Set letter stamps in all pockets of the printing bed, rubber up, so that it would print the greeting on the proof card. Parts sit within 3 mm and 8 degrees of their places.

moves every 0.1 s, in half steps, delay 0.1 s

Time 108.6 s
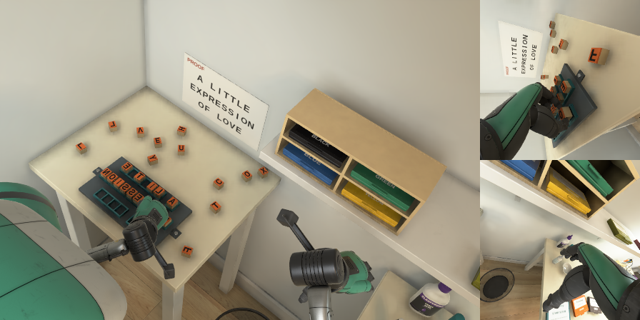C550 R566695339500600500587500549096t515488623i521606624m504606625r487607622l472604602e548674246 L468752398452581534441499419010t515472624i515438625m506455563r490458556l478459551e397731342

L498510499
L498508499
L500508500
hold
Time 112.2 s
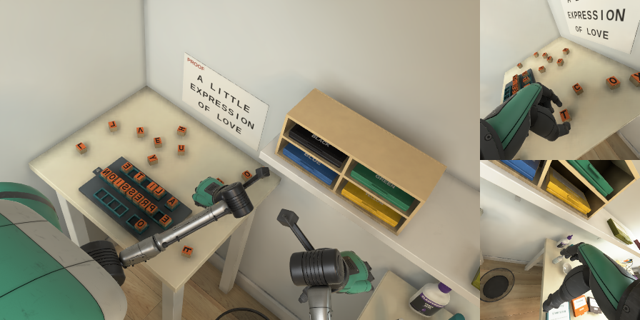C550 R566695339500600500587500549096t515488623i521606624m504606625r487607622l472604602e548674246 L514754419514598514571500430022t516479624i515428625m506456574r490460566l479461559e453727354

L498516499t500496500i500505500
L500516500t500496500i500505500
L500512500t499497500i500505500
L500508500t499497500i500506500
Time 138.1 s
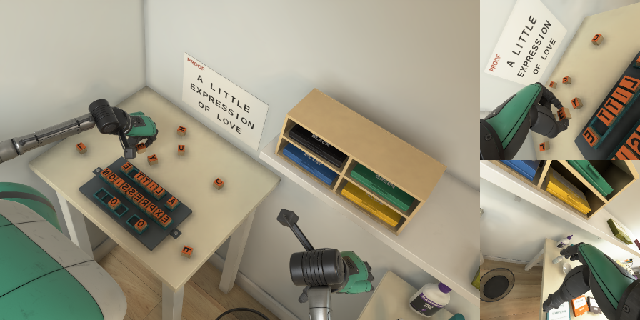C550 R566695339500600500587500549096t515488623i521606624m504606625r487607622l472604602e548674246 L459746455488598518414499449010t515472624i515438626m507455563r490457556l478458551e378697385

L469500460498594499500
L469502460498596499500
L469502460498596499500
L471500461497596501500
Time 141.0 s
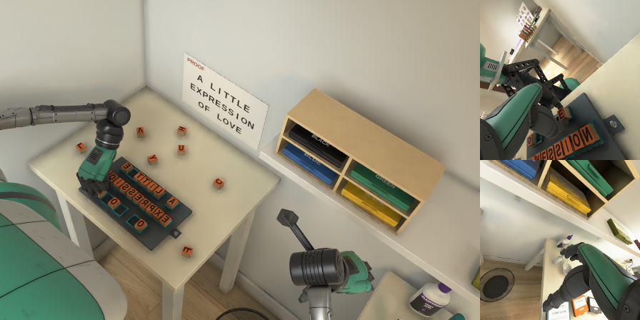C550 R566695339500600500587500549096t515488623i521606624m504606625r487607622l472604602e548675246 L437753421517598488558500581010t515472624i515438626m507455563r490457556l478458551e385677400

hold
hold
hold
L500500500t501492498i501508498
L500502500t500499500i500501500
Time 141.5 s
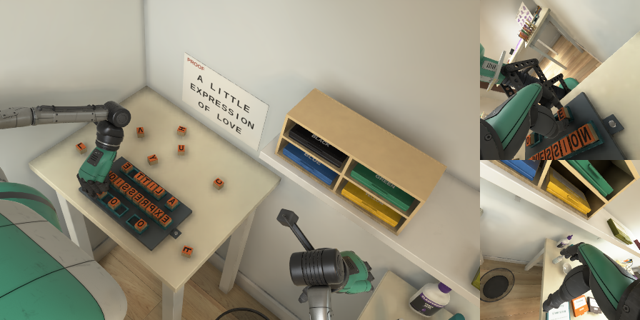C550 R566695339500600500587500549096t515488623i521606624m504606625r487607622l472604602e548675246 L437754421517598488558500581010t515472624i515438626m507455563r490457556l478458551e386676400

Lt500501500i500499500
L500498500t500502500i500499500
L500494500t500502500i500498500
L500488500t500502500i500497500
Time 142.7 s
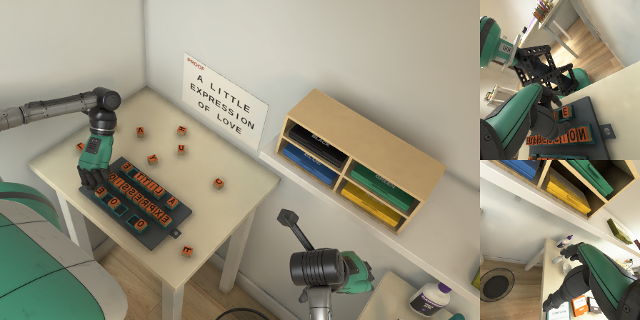C550 R566695339500600500587500549096t515488623i521606624m504606625r487607622l472604602e548675246 L437747426519598493528501596022t515479624i515427625m506456573r490461564l478460557e382680397

L497500544502410501500m500500501e476536467
L497498544502410501500e476536464
L498498542500412500500r500499501l500500501e475534462
L498500542500410500500e475532459
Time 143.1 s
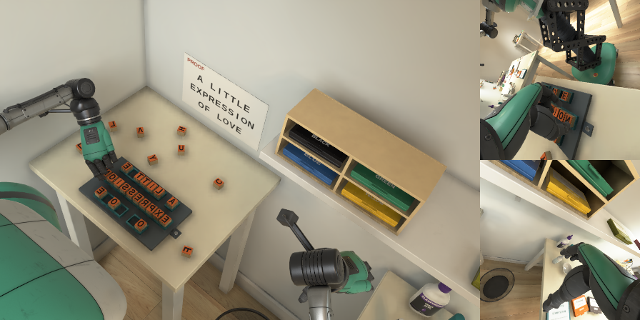C550 R566695339500600500587500549096t515488623i521606624m504606625r487607622l472604602e548675246 L436747436518598508458500591021t515479624i515428625m506457574r490460566l479460559e376689389

L500500543502410501500l500501501e475528459
L500498543503410499500e476526457
L500498543503410499500e478524458
L501498544503410499500e481520460
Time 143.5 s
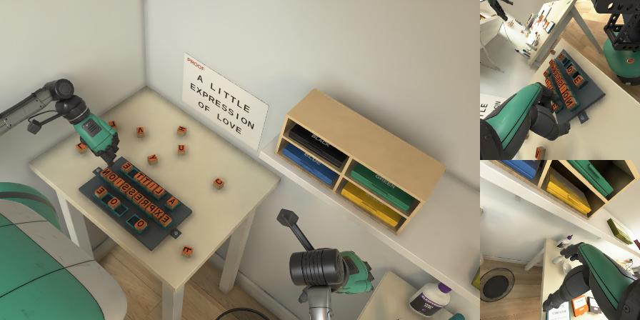C550 R566694339500600500587500549096t515488623i521606624m504606625r487607622l472604602e548675246 L436747445510598517416500554021t515479624i515428625m506457574r490460566l478461560e373693382

L500500546502410501500e482514466
L500498546503410499500e485506473
L503498546503410499500
L503498546503410499500
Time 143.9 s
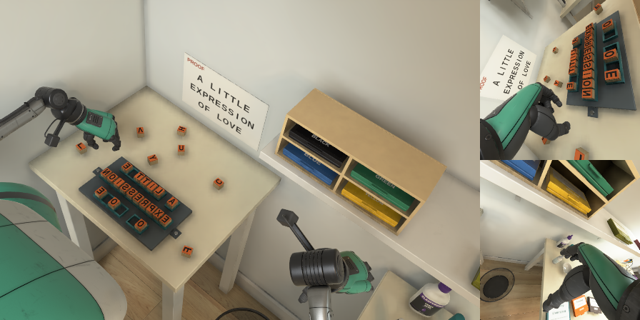C550 R566694339500600500587500549096t515488623i521606624m504606625r487607622l472604602e548674246 L435747456496598520401499484021t515479624i515428625m506457574r490460566l478461560e369696375

L503500546502412501500
L504500548502412501500
L504498548502410501500
L502498550502410501500
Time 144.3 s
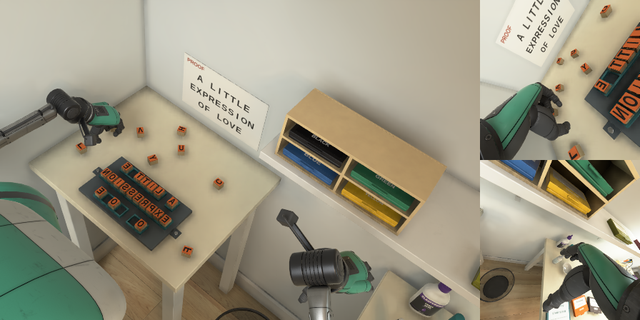C550 R566695339500600500587500549096t515488623i521606624m504606625r487607622l472604602e548674246 L435748465485598513430498428021t515479624i515428625m506457574r490460566l478461560e371697378

L502498550502410501500
L500500550502410501500
L500504550502410504500
L500506550502410504500
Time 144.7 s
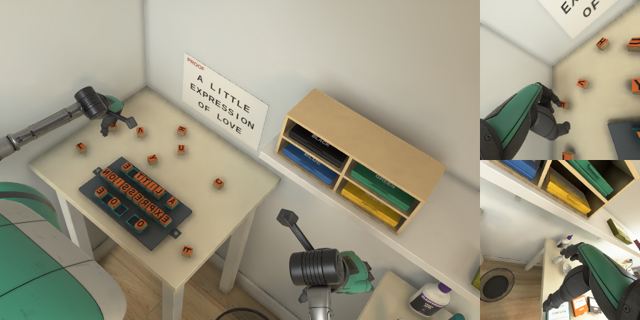C550 R566694339500600500587500549096t515488623i521606624m504606625r487607622l472604602e548674246 L434748474480598503479499402021t515479624i515428625m506457574r490460566l478461560e379699384

L497510547502418504500
L495514540502430501500
L495518528502450501500
L499518516502468501500
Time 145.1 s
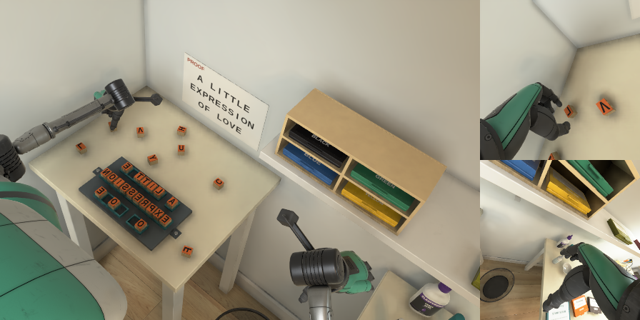C550 R566695339500600500587500549096t515488623i521606624m504606625r487607622l472604602e548674246 L434751482481598492534499406021t515479624i515428625m506457574r490460566l478461560e395698396

L500510507501484503500
L501502503
L500500500500500500500
Le493494503
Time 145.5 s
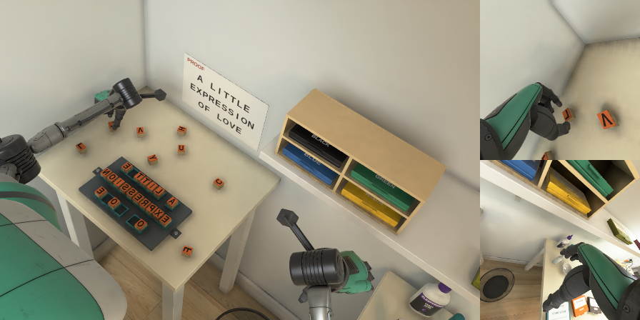C550 R566695339500600500587500549096t515488623i521606624m504606625r487607622l472604602e548674246 L434753484480598490543500410021t515479624i515428625m506457574r490460566l478461560e402699398

hold
L500498500
Lt500497500i500502500
L500506500t500495500i500504500
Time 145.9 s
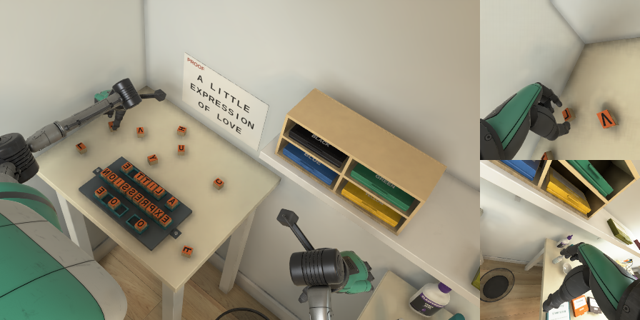C550 R566695339500600500587500549096t515488623i521606624m504606625r487607622l472604602e548675246 L434753484480598491543500410021t515478624i515428625m506457574r490460566l478461560e401699398

L500514500t500495500
L500518500t500496500i500504500
L498516499t500496500i500504500
L498512499t500496500i500504500
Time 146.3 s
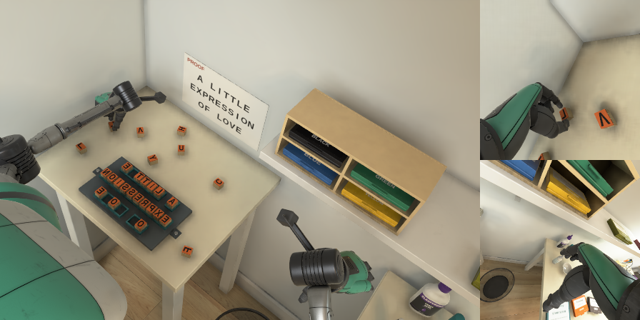C550 R566695339500600500587500549096t515488623i521606624m504606625r487607622l472604602e548675246 L434756484480598491543500410014t515473624i515432625m506457574r490460566l478461560e402700398

L500508500t500496500i500504500
Lt500501500i500504500
Lt500496499i500504499m500500499
Lt501490497i501509497m500500497r500500497l501499498
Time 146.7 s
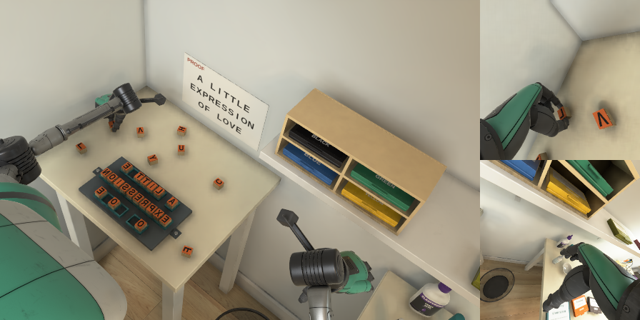C550 R566695339500600500587500549096t515488623i521606624m504606625r487607622l472604602e548675246 L434757484480598491543500410011t515472625i515435625m506457574r490460566l478461560e402700398

Lt501484495i502512496
L498494499m500500497r500500497l501499497
L498486499t501486496i502512496m500500497r500500497
L500474500m500500497r500500497l500500498
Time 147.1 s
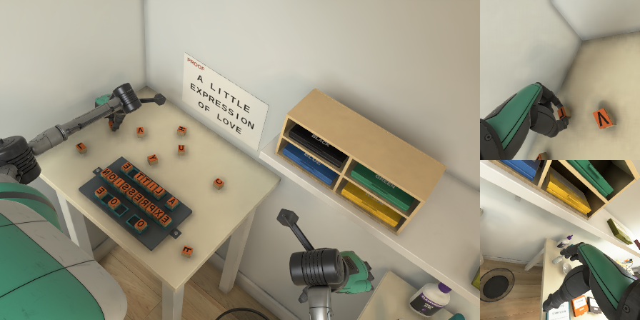C550 R566695339500600500587500549096t515488623i521606624m504606625r487607622l472604602e548675246 L433756484480598491543500410008t515469624i516436625m506456570r490460563l479460557e402700398

L501466498500502500500i501513496m500500497r500500497l500500498
L505464489500508500500
L512466475500518500500m500500497r500500497l500499498
L524470451500532500500
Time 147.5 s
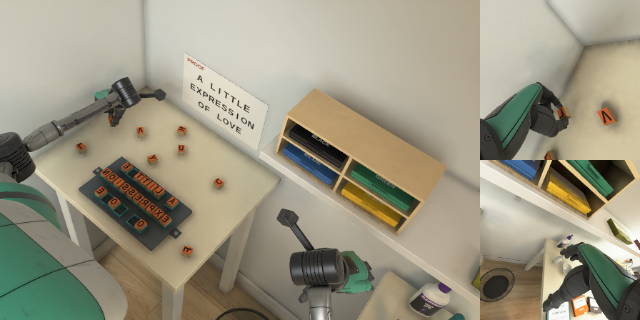C550 R566695339500600500587500549096t515488623i521606624m504606625r487607622l472604602e548675246 L434750482480598492539500408008t515469624i515436625m507456568r490460560l479460555e399698398

L534474429500548500500m500500497r500499497l500499498
L546486408498564499500
L552494395498572499500m500499498l500499498
L554498392500574500500m500499498r499499499
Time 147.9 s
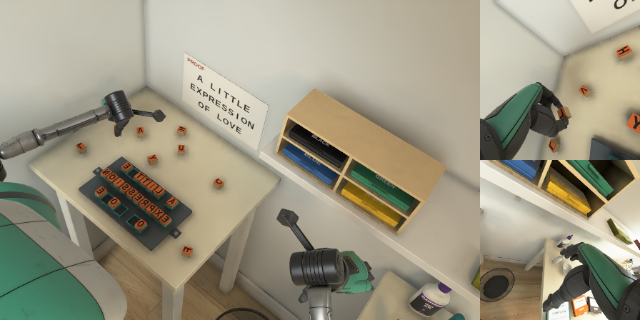C550 R566695339500600500587500549096t515488623i521606624m504606625r487607622l472604602e548675246 L444746465479598501497500400009t515469624i515436625m507456564r490459557l478459552e383698389

L553500393500574500500
L547504402497570501500e455500455
L541508414497560501500r500498499e465494466
L531508439498544499500e476494479
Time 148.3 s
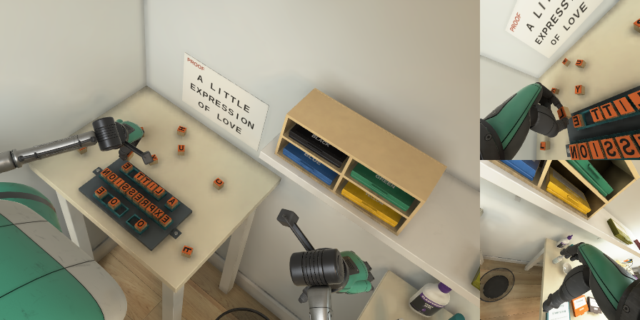C550 R566694339500600500587500549096t515488623i521606624m504606625r487607622l472604602e548674246 L453746445480597511450499413009t515469624i515436625m507455563r490458556l478458551e374698380

L519508462498526499500e485496487
L508504484498512499500
hold
L500500500
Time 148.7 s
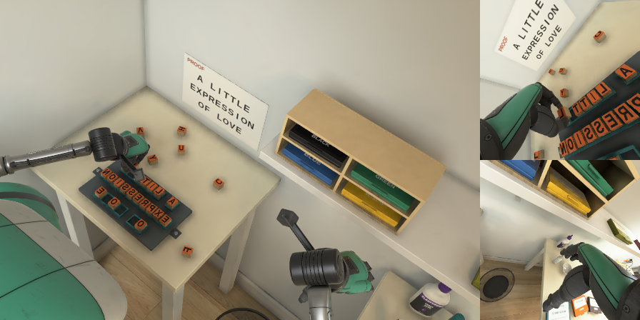C550 R566694339500600500587500549096t515488623i521606624m504606625r487607622l472604602e548675246 L456747440482598512440499420009t515469624i515436625m507455563r490457556l478458551e372698378

hold
L500500500
L500504500
L498508499
L498510499
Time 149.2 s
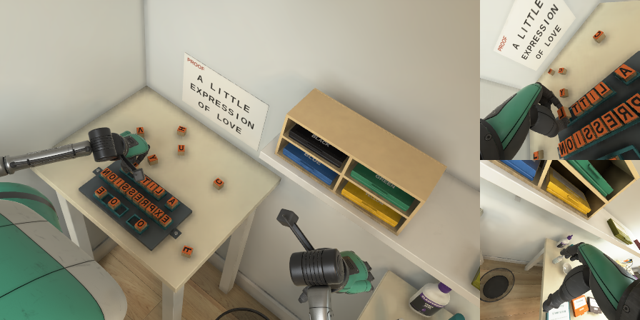C550 R566695339500600500587500549096t515488623i521606624m504606625r487607622l472604602e548675246 L456748440482598512440499420009t515469624i515436625m507455563r490457556l478458551e372698378

L500510500
L500510500
L500510500
L501510498
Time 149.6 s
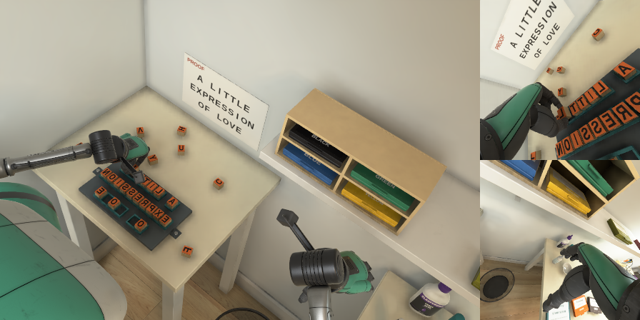C550 R566695339500600500587500549096t515488623i521606624m504606625r487607622l472604602e548675246 L456750440482598512440499420009t515469624i515436625m507455563r490457556l478458551e372698378

L501510498
L500510500
L500510500
L500510500
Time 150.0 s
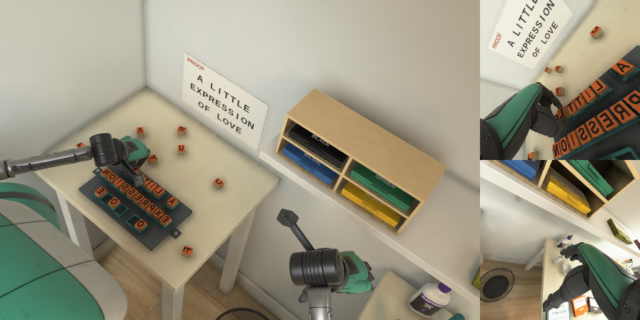C550 R566695339500600500587500549096t515488623i521606624m504606625r487607622l472604602e548675246 L456753440482598512440499420009t515469624i515436625m507455563r490457556l478458551e373699378

L498510499
hold
hold
hold
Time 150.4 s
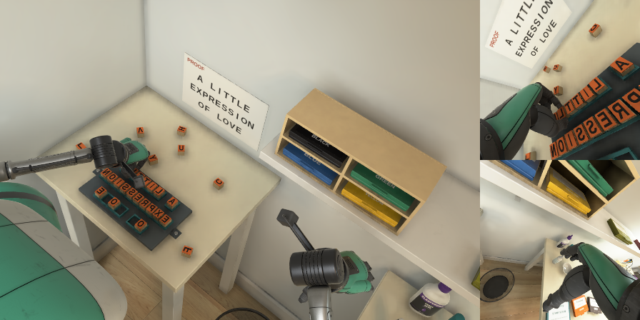C550 R566695339500600500587500549096t515488623i521606624m504606625r487607622l472604602e548675246 L456754440482598512440499420009t515469624i515436625m507455563r490457556l478458551e373699378

L500500500t500493498i501506498
Lt500499500i500501500
Lt500501500i500499500
Lt500502500i500499500
L500494500t500502500i500498500
L500486500t500503500i500497500
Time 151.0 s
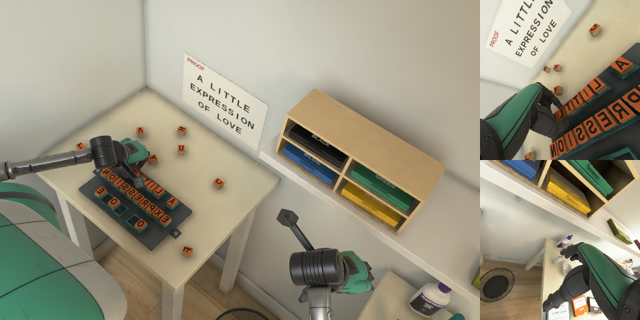C550 R566695339500600500587500549096t515488623i521606624m504606625r487607622l472604602e548675246 L456754440482598512440499420013t515472624i515433625m507455563r490457556l478458551e373699378

L500478500t500506500i500495500m500501504r500502504l501502502
L499472502500498500500t500506500m500502507l500501503
L498474513499490497500m500502508r500502507l501502506
L499478531498480496500m500500506r500500504l500501504
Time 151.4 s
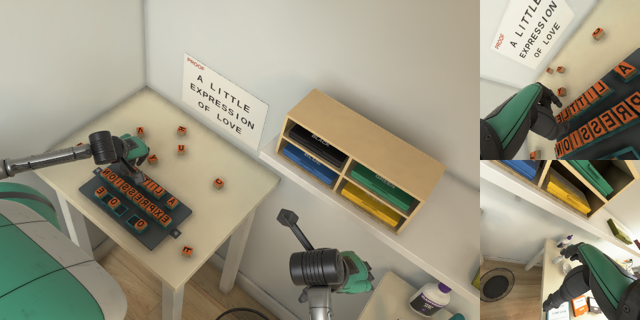C550 R566694339500600500587500549096t515488623i521606624m504606625r487607622l472604602e548675246 L456749441483598511442500418020t515478624i515429625m507457569r490459560l478460554e373699378

L498488559496462492500m500499505r500500504
L495496589495446489500r500500502l500500502e546502546
L495502615496430485500r500500502
L492506625497420483500r500500502
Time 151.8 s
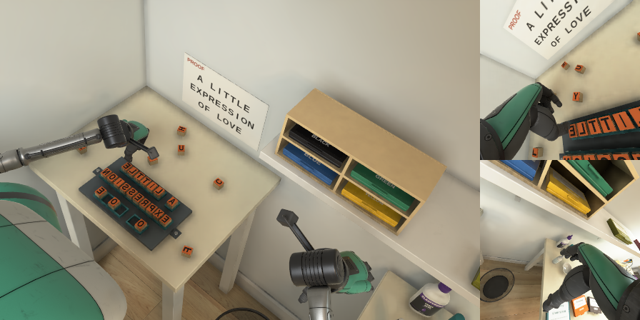C550 R566694339500600500587500549096t515488623i521606624m504606625r487607622l472604602e548675246 L455748454487599504468499405021t515478624i515428625m507457574r490459564l478460558e379700383

L493512618500422483500l500500501
L494516602503434485500r500501501
L497520573502452489500r500501501
L499520545502470494500
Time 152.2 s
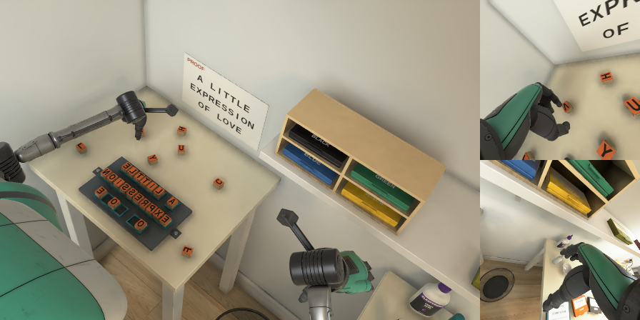C550 R566695339500600500587500549096t515488623i521606624m504606625r487607622l472604602e548674246 L454751478498600499522499402021t515478624i515428625m507456574r490460566l478460559e398702395

L500514522502486497500l501501501
hold
hold
L499498497502500501500
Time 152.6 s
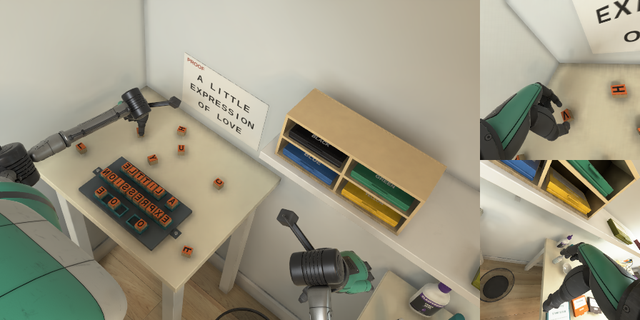C550 R566695339500600500587500549096t515488623i521606624m504606625r487607622l472604602e548674246 L454753481500600499528499404021t515478624i515428625m507456574r490460566l479461560e401703395

hold
hold
L500508500t500498500i500501500
L500514500t500496500i500504500
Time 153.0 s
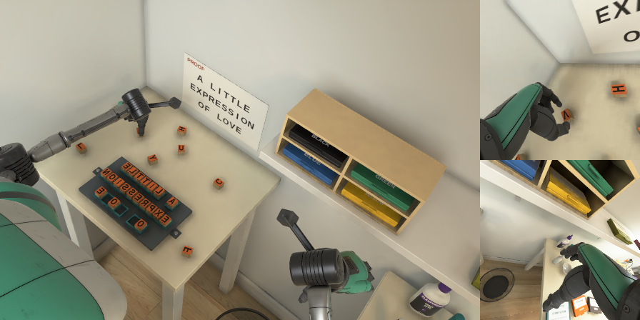C550 R566695339500600500587500549096t515488623i521606624m504606625r487607622l472604602e548674246 L454753480499600500528500404021t515478624i515428625m507456574r490460566l479461560e401703395

L500518500t500496500
L500516500t500496500i500504500
L500512500t500497500i500504500
L500508500t500497500
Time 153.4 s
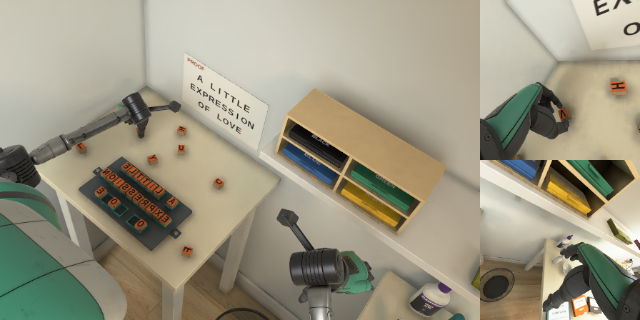C550 R566695339500600500587500549096t515488623i521606624m504606625r487607622l472604602e548674246 L454757480499600500528500404014t515474624i515432625m507456574r490460566l479461560e402704395

Lt500497500i500504500
Lt500497500i500504500
Lt500501500i500499500
L500498500t501496499i501504499r500500499l500500499
L500494500t501490497i502509497m500500497r500500497l500500498
